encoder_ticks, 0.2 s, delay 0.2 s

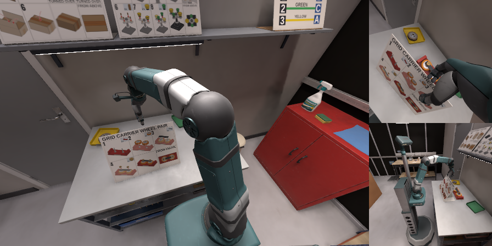R joints -24 17 85 64 13, 524 236 363, -39 -3 -92, 90 21 -39, 46, tips 15 16 124, 21 77 125, 4 77 126. Torso joints 686. Base. Camera 19 150 792, 69 -20 -69, -28 -96 0
1769,2240,3015,2771,2196,46,15,16,124,21,77,125,4,77,126,686,0,0,2048

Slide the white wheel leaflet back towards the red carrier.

done
